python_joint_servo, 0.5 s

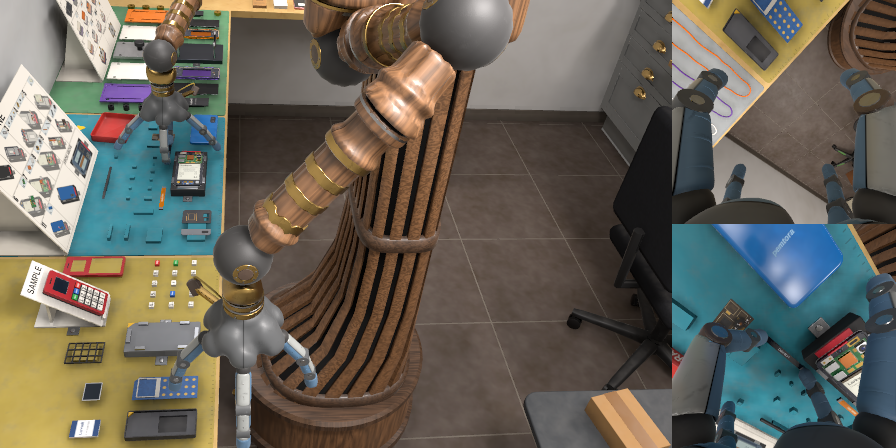R joints 60 78 -123 124 61 -70 -18, 481 -240 843, 0 0 -100, -1 100 0, 73, tips 0 -45 178, 135 0 166, 0 48 179, -135 0 166. L joints 107 124 -133 122 -75 39 -95, 262 686 1020, 0 0 -100, 0 -100 0, 195, tips 0 110 179, 110 0 179, 0 -110 179, -110 0 179. Torso joints 415. Base. Camera 255 1367 1937, -13 -76 -64, -99 9 9
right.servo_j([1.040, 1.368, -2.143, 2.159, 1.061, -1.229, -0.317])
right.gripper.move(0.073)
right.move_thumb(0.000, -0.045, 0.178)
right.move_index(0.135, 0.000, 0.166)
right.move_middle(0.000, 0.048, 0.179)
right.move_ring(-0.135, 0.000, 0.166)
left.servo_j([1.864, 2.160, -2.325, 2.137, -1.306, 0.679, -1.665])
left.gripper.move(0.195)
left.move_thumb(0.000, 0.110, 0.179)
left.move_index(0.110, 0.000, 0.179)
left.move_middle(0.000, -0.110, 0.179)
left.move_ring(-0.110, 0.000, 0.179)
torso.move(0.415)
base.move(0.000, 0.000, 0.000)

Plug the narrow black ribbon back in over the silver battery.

right.servo_j([1.042, 1.384, -2.126, 2.179, 1.079, -1.243, -0.312])
right.gripper.move(0.058)
right.move_thumb(0.000, -0.031, 0.173)
right.move_index(0.120, 0.000, 0.176)
right.move_middle(0.000, 0.026, 0.171)
right.move_ring(-0.120, 0.000, 0.174)
